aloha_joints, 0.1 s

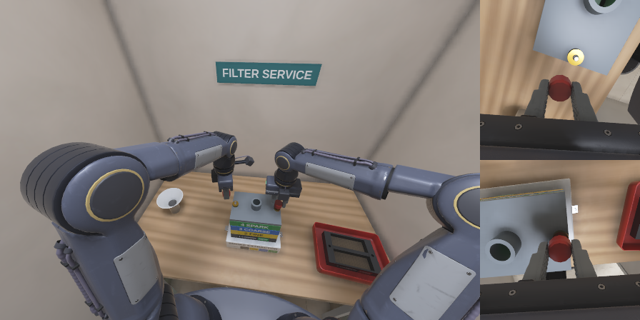R joints 6 30 43 99 -38 75 -129, 423 -87 1027, 0 0 -100, -1 -100 0, 30. L joints -48 26 -34 96 -6 67 123, 435 113 1045, 0 1 -100, -97 -26 0, 29. Torso joints 516. Base. Camera 57 11 1539, 75 10 -65, 13 -99 0
[-0.834, 0.456, -0.590, 1.682, -0.103, 1.176, 2.154, 0.27, 0.111, 0.532, 0.750, 1.732, -0.668, 1.304, -2.246, 0.27, 0.516, 0.000, 0.000, 0.000]

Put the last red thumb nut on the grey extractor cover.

[-0.941, 0.496, -0.632, 1.689, -0.055, 1.166, 2.490, 0.18, 0.111, 0.532, 0.749, 1.732, -0.668, 1.304, -2.246, 0.18, 0.516, 0.000, 0.000, 0.000]
